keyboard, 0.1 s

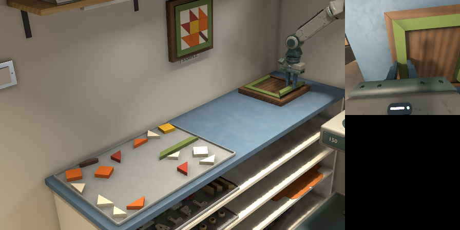R 548 856 2007, -1 100 -2, -69 1 72, 25. Base. Camera 918, -2 44 90, 100 5 0

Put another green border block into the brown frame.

> d1 f2 x4
